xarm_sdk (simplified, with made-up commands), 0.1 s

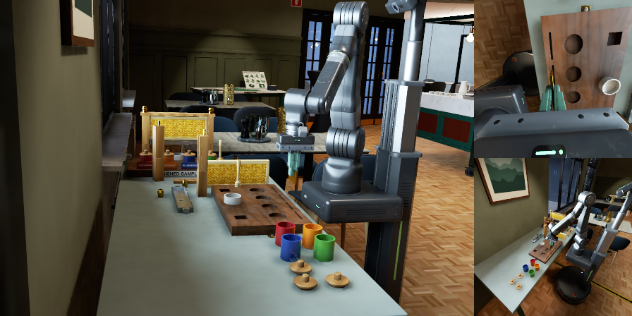R 321 187 146, 0 -1 -100, 100 -2 0, 4. Base. Camera 819 1559 503, -22 -95 -22, -98 21 4
arm.set_servo_cartesian([320.7, 186.7, 145.6, -180.0, 0.6, 88.7])
arm.set_gripper_position(29)
base.move(0.0, 0.0, 0.0)

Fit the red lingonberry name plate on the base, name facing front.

arm.set_servo_cartesian([324.4, 242.5, 121.5, -179.9, 0.1, 88.7])
arm.set_gripper_position(0)
base.move(-0.2, -0.2, 0.0)
